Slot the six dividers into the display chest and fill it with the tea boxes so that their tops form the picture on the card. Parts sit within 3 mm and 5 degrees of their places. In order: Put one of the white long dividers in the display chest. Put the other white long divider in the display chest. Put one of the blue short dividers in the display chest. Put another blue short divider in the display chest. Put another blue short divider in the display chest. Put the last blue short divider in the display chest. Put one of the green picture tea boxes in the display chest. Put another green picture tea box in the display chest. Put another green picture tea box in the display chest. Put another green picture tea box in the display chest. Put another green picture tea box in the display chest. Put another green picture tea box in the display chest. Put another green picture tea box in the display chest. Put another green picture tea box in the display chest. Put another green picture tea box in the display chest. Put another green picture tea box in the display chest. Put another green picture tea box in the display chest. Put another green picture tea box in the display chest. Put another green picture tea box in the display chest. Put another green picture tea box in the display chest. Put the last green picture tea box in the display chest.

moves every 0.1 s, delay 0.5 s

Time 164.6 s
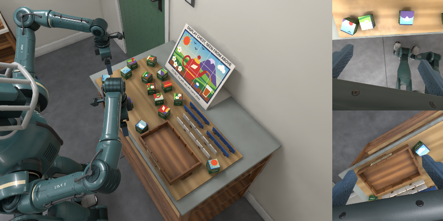C554 R454723396499600500471499596110e452680322 L428729483501600500529500404110e352669489

hold
B501500504
B505501513
B511503526
B516505538
B521506550
B525507560
B527508567
B529509573
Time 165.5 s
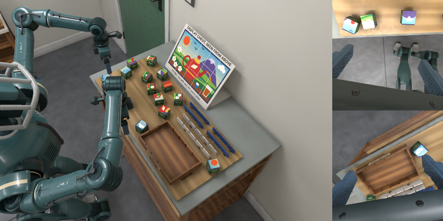C554 R454723399499600501468499595110e453680324 L426728486501600500532500405110e351669490

B531509575
B531509575
B530509574
B528509571
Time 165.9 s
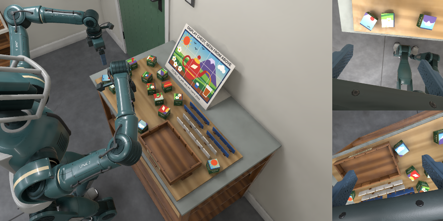C554 R456723420499600500454499589110e466680343 L414729501501600500546500411110e341669493

B526508564
B523507556
B518505545
B513503534
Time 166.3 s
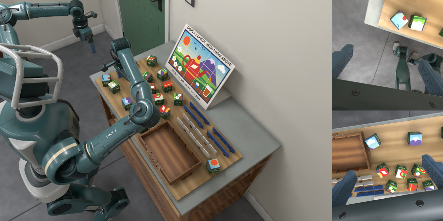C554 R453723450499600500435499576110e480680377 L394729520501600500565500424110e324669495

B508502521
B504501509
hold
hold
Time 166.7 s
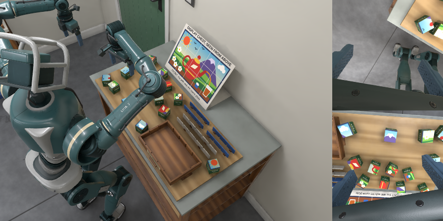C554 R445723474499600500422500563110e485680409 L374729531501600500578499437110e310669494

R501498499500500500460
R504496498500502500460
R515497491500510500460
R528499482500518500460
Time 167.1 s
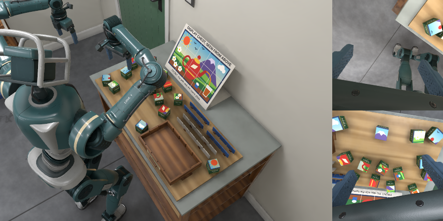C554 R442723480499600500419500558110e486680420 L368729534501600500581499442110e304669493

R542502473500526500460
R551506467500531500460
R555519465500534500460e530511448
R555533465500534500460e526517449
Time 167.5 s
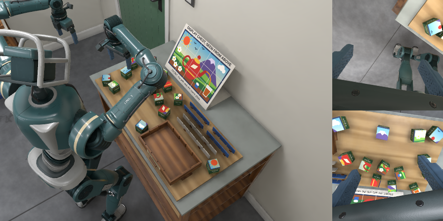C554 R443722479499600500421499561093e486680419 L368729534501600500581500442110e305669493

R555542465500534500467e523523449
R555546465499534500500e519526450
R554546465499533500500e514528453
R554546465500533500500e509527454
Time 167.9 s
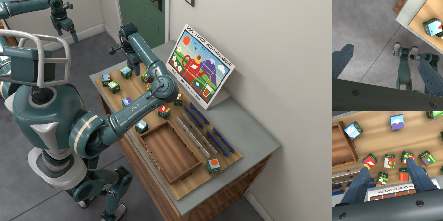C554 R462724467499600501451499587057e497682405 L368729534501600500581499442110e305669493

R555546466500534500500e505526456
R555546465500534500500e501524461
R555547465500534499500e498520465
R553546466500533499500
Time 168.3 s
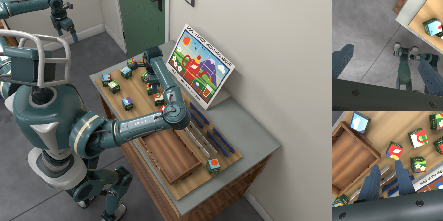C554 R486743452499600500501500600021e507691382 L368729534501600500581499442110e305669493

R548545469500530499500
R541542474500525500500
R528531483500517500500
R514518492500509499500
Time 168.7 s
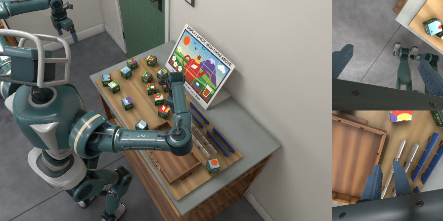C554 R510763437499600501550500587020e509702363 L368729534501600500581500442110e305669493

R505507498
hold
R500500501
hold
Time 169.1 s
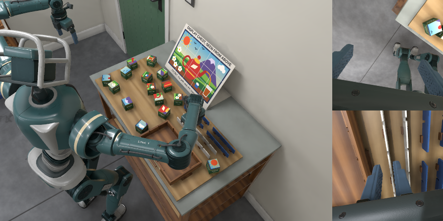C554 R530782424499600501581500559020e508710354 L368729534501600501581500442110e305669493

hold
hold
hold
R499500501
hold
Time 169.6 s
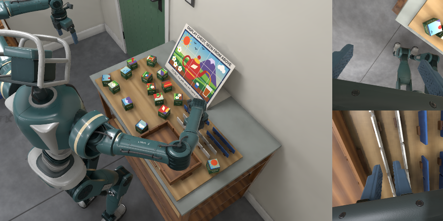C554 R532785423500600501584499555020e508711354 L368729534501600501581500442110e305669493

R500500501
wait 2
R499503498
R498508496
R498514495
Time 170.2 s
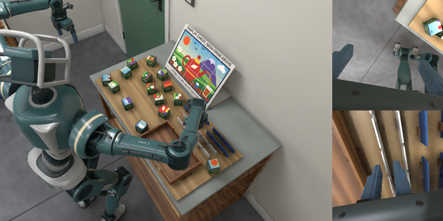C554 R532785424500600501583499555020e508711354 L368729534501600501581500442110e305669493

R499519497499500501500
R500521498
R500519500
R500513500
R500507500501500499480
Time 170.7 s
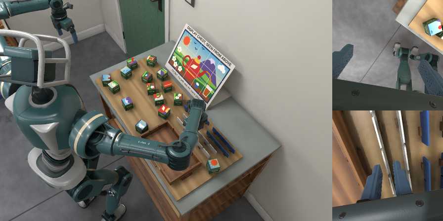C554 R531786423500600501583499555020e508711354 L368729534501600501581500442110e305669493

R500503500
R500501500500500500500
R500500500
hold
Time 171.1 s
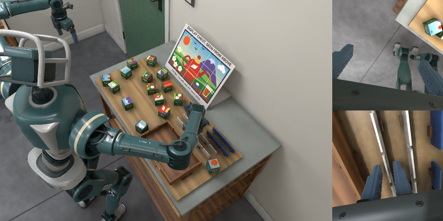C554 R531795422499600500583501555020e509713355 L368729534501600501581500442110e305669493

hold
R500498500
R500491500
R499480500
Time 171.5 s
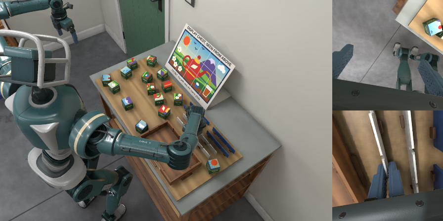C554 R531797422500600500583500555004e509714356 L368729534501600501581500442110e305669493

R494468497
R487461492
R472469481500500501500
R456484472501500501500
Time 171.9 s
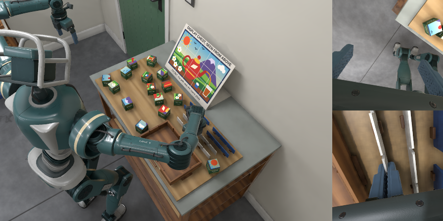C554 R531796422500600500583500555003e509714356 L368729534501600501581500442110e305669493

R447496467501500501500
R446501466
R450505468500500502500
R458507474501500502500
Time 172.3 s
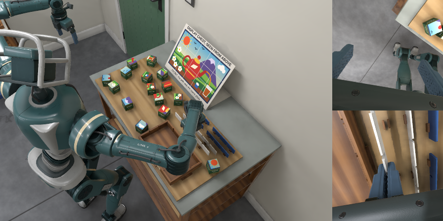C554 R527782420500600501583499555003e507712350 L368729534501600500581500442110e305669493

R471506482e483507480
R484503491e491507490
R494502497e497504497
Re500499499
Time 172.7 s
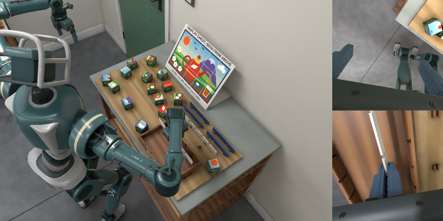C554 R505780406500600502583499555003e499715332 L368729534501600500581500442110e305669493

hold
hold
R501502500
R501505499
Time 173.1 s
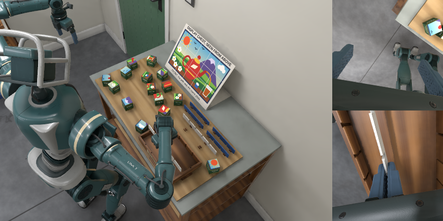C554 R495782399498600503583500555003e492718323 L368729534501600501581500442110e305669493

R501506499
R500505499
R500505500
R500504500
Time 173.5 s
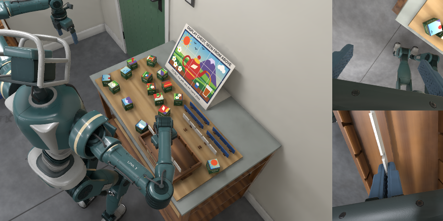C554 R495782399498600503583500555003e492718323 L368729534501600500581500442110e305669493

R501503499
R502502497
R501503498
R500504500499500499500
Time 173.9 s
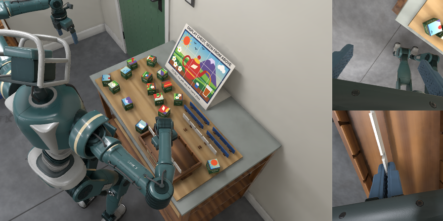C554 R495785399498600503583500555003e492718323 L368729534501600501581500442110e305669493

R500507501498500499500
R499509501498500499500
R499511500
R500512500
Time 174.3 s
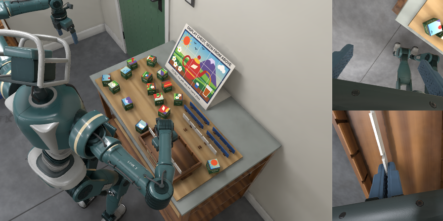C554 R495786398498600503583500555003e492718323 L368729534501600501581500442110e305669493

R500512500
R500510500
R500507500
R500504500
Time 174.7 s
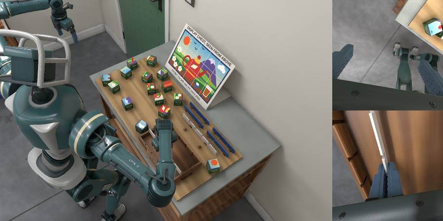C554 R495789398499600500583500555003e493717325 L368729534501600501581500442110e305669493

R500502500
hold
hold
R500500500
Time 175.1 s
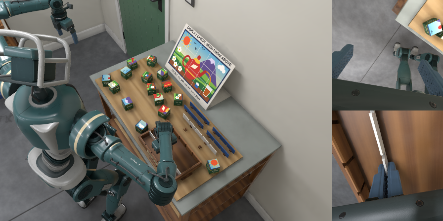C554 R495794398500600500583500555003e494717326 L368729534501600501581500442110e305669493

hold
hold
hold
R500500500500500500517
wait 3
R500498500
R500491500
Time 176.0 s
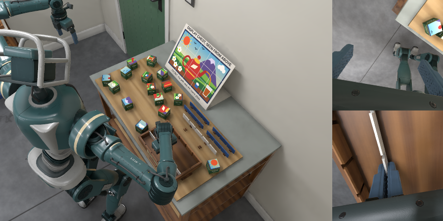C554 R495795398500600500583500555003e495717326 L368729534501600500581500442110e305669493

R500483501
R500474501
R504472503
R512481508
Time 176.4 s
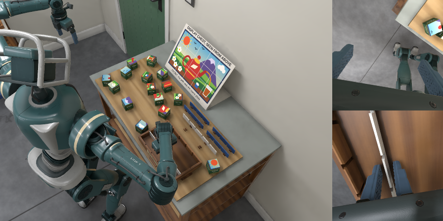C554 R495795398500600500583500555020e495717326 L368729534501600501581500442110e305669493

R523492515
R535498523
R544500529
R549501532
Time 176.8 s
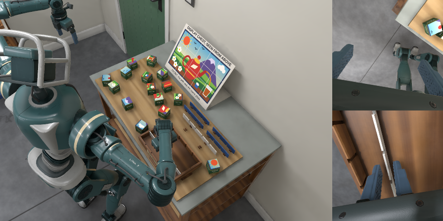C554 R495788398500600500583500555020e493717325 L368729534501600501581500442110e305669493

R549503533
R549506533e517492543
R546508530e514492541
R541508526
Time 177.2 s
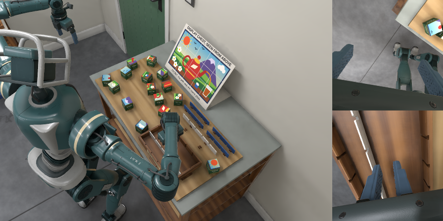C554 R504782405499600500583500555020e498716330 L368729534501600501581500442110e305669493

R531508520
R518506512
R509504505
hold
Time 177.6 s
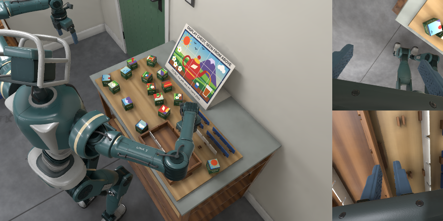C554 R525784419499600500583501555020e506713348 L368729534501600501581500442110e305669493

hold
hold
hold
hold
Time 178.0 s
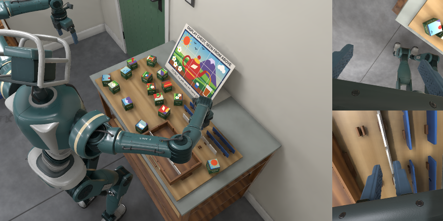C554 R539787428499600500583501555020e510712361 L368729534501600501581500442110e305669493

R500500499
hold
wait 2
R500508500
R500515499
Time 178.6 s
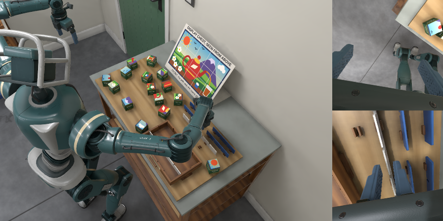C554 R539787428499600500583500555020e510712362 L368729534501600501581500442110e305669493

R500519499
R500518500
R500513500
R500508500500500500480
hold
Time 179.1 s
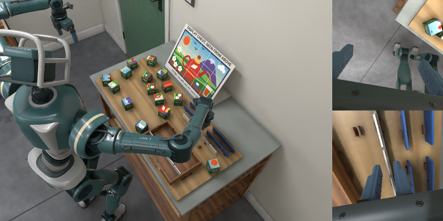C554 R539789428500600500583500555020e510712362 L368729534501600501581500442110e305669493

hold
hold
R500499500
R500492500
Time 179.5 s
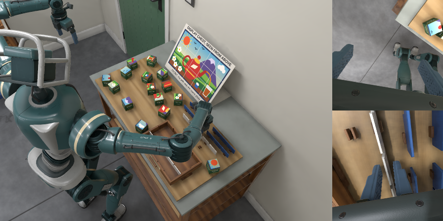C554 R539796428499600500583500555020e510715363 L368729534501600501581500442110e305669493

R499482499
R495468497
R489461493
R475468484
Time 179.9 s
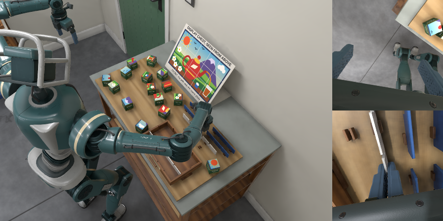C554 R539797428499600500583500555003e510715363 L368729534501600501581500442110e305669493

R461482475501500501500
R452494469
R450501467
R454505470500500502500
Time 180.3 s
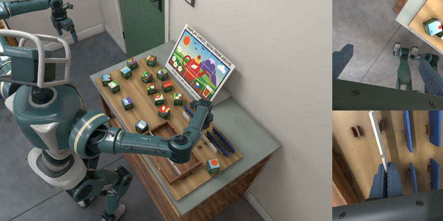C554 R538789427500600500583500555003e510713360 L368729534501600500581500442110e305669493

R460507475501500502500
R474506484
R487504492
R495502497
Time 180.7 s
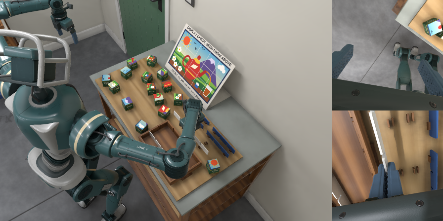C554 R524780417500600502583499555003e505713344 L368729534501600500581500442110e305669493

hold
hold
hold
R500503500
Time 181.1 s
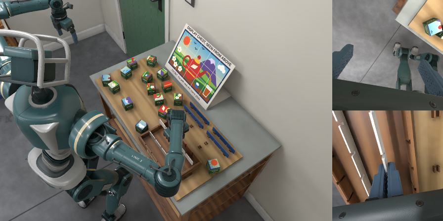C554 R508782407499600503583499555003e498715332 L368729533501600501581500442110e305669493

R500506500
R501507500
R500505500
R500505500
R500504500
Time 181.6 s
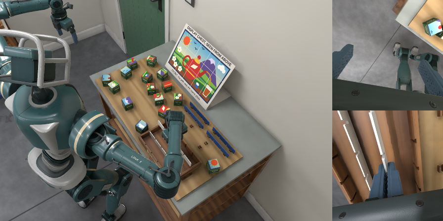C554 R506782406498600503583500555003e498715331 L368729534501600501581500442110e305669493

R501503498
R501502497
R501503498
R501505500498500499500
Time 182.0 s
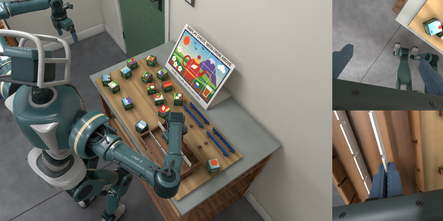C554 R506785406498600503583500555003e498716331 L368729534501600501581500442110e305669493

R500507500
R499508501499500499500
R499511501
R500513500
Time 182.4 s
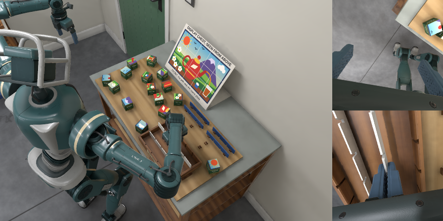C554 R507786405498600503583500555003e498716331 L368729534501600501581500442110e305669493

R500512500
R500510500
R500507500
R500504500
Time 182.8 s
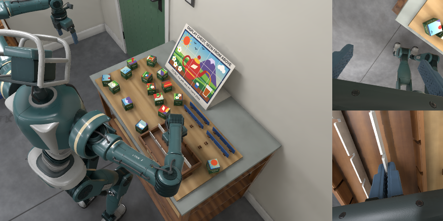C554 R507789406499600501583500555003e499716332 L368729534501600501581500442110e305669493

R500502500
hold
hold
R500500500
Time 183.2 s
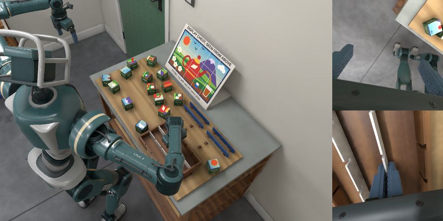C554 R507794406500600501583500555003e500716334 L368729534501600501581500442110e305669493

hold
hold
hold
R500500500500500500517
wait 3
R500498500
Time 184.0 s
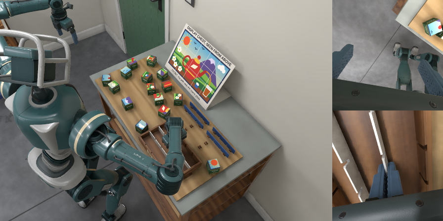C554 R507795406500600501583500555003e500716334 L368729534501600500581500442110e305669493

R500491500
R500482501
R500474501
R503473504
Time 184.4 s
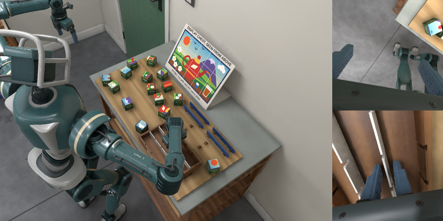C554 R507795406500600501583500555020e500716334 L368729534501600501581500442110e305669493

R507482513
R514492526
R523498539
R528500548
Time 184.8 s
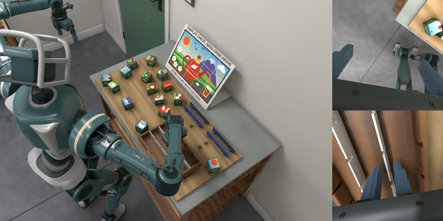C554 R507789406500600501583500555020e499716333 L368729534501600501581500442110e305669493

R529501552e517492555
R529502553e514493556
R530505552500500499500
R528509549
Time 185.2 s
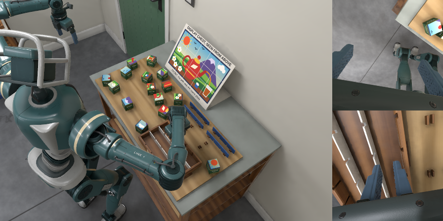C554 R511782414500600501583500555020e502715338 L368729534501600501581500442110e305669493

R525509543
R519508533
R512506520
R506504509
